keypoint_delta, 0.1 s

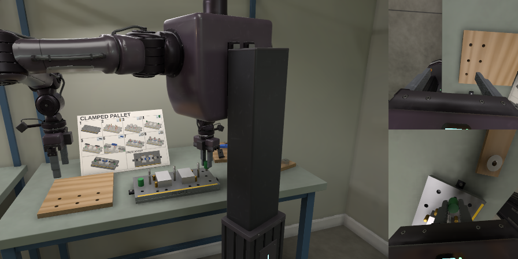R 44 443 1044, 0 100 0, 72 0 -69, 23. L -439 331 778, 0 100 0, -25 0 97, 102. Base. Camera 525, -1 27 96, 100 2 0

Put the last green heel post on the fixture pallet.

R496516493516501484483501514 L501500500499500500499500500 B500500500
